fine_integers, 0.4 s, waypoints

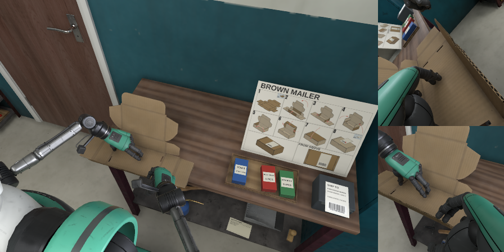R 327 -118 879, -8 51 -86, 99 14 0, 43, tips 15 18 124, 24 75 126, 6 76 125, -10 40 66, -22 39 60. L 459 57 793, 18 -3 -98, 1 100 -3, 96, tips 15 12 121, 24 -106 124, 7 -107 125, -10 -40 66, -22 -39 59. Base. Camera -8 -388 1737, 58 21 -79, 33 -95 -1
32746,-11758,87898,-17600,-20337,-4873,4261,1506,1796,12437,2352,7528,12562,608,7585,12503,-1003,3990,6587,-2154,3868,5953,45949,5676,79335,87,29649,-508,9600,1487,1202,12149,2406,-10612,12412,657,-10693,12473,-1023,-3997,6644,-2151,-3931,5942,0,0,0

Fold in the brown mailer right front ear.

30498,-14185,86631,-15648,-18232,-5246,4243,1548,1800,12395,2375,7535,12550,605,7601,12508,-1012,4009,6558,-2102,3875,5904,45643,5819,77807,163,29842,12,8852,1839,799,12335,2414,-10512,12412,863,-10593,12674,-1030,-3984,6687,-2123,-3940,5937,12,12,1
